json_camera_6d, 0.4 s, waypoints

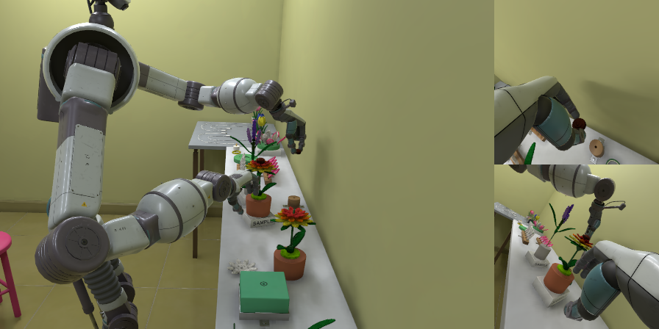R -3 120 1412, 26 66 70, 48 -72 50, 66, tips 21 15 154, 33 101 155, 9 101 155. L 197 -65 1636, 12 97 19, -63 23 -74, 13, tips 21 -33 153, 23 -79 155, 9 -55 86. Camera 692, 4 -95 -31
{"right": {"position": [-0.003, 0.120, 1.412], "rotation": [-0.839, -0.200, 0.506, 0.475, -0.722, 0.502], "gripper": 0.066, "thumb": [0.021, 0.015, 0.154], "index": [0.033, 0.101, 0.155], "middle": [0.009, 0.101, 0.155]}, "left": {"position": [0.197, -0.065, 1.636], "rotation": [0.768, 0.031, -0.640, -0.629, 0.227, -0.744], "gripper": 0.013, "thumb": [0.021, -0.033, 0.153], "index": [0.023, -0.079, 0.155], "middle": [0.009, -0.055, 0.086]}}

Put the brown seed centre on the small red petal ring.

{"right": {"position": [-0.003, 0.121, 1.412], "rotation": [-0.839, -0.201, 0.505, 0.476, -0.722, 0.502], "gripper": 0.066, "thumb": [0.021, 0.015, 0.154], "index": [0.033, 0.102, 0.155], "middle": [0.009, 0.101, 0.155]}, "left": {"position": [0.185, -0.030, 1.491], "rotation": [0.615, 0.066, -0.786, -0.783, 0.170, -0.598], "gripper": 0.000, "thumb": [0.021, -0.037, 0.152], "index": [0.023, -0.075, 0.154], "middle": [0.009, -0.055, 0.086]}}
